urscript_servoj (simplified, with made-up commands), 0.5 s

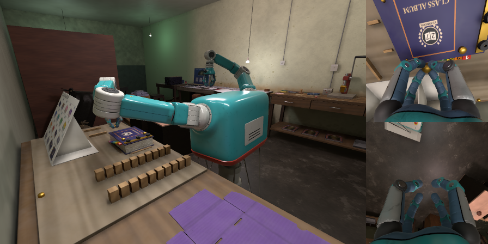R joints 110 76 -61 101 121 -115 86, 388 -292 274, 0 -1 -100, 89 -46 0, 28, tips 0 -21 123, 21 0 123, 0 21 124, -21 0 123. L joints 86 93 -68 100 -73 97 -120, 431 446 121, -1 -1 -100, -85 -52 2, 13, tips 0 12 123, 13 0 123, 0 -14 123, -13 0 123. Torso joints 328. Base. Camera -448 792 410, 69 -66 -30, -70 -72 -1
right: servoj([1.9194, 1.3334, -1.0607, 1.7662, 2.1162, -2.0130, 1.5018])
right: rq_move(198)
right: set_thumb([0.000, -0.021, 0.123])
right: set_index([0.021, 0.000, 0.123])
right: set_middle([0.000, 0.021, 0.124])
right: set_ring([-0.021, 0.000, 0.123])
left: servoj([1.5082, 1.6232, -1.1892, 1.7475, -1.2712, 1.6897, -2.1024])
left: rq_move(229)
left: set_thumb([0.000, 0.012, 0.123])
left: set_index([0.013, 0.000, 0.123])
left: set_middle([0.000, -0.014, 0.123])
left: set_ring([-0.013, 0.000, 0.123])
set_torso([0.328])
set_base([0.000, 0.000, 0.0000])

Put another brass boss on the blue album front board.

right: servoj([1.9179, 1.3340, -1.0612, 1.7663, 2.1164, -2.0126, 1.5010])
right: set_thumb([0.000, -0.020, 0.123])
right: set_middle([0.000, 0.020, 0.124])
left: servoj([1.4995, 1.4711, -1.1867, 1.5832, -1.3393, 1.6871, -2.3442])
left: rq_move(255)
left: set_thumb([0.000, 0.005, 0.119])
left: set_index([0.000, 0.001, 0.116])
left: set_middle([0.000, -0.002, 0.118])
left: set_ring([-0.001, 0.001, 0.117])
set_base([0.000, 0.000, 0.0003])
